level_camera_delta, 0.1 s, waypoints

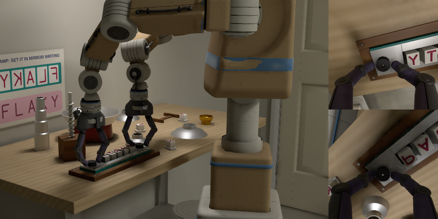R -80 455 1598, 0 100 0, -97 0 -23, 28, tips 0 -23 145, 0 22 146. L -210 455 1408, 0 100 -1, 72 0 69, 30, tips 0 23 146, 0 -23 146. Base. Camera 1280, 0 21 98, 100 -1 0

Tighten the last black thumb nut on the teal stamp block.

R500500500500499500503t500499500i500502500 L500500500500500500501t500500500i500499500 B500500500
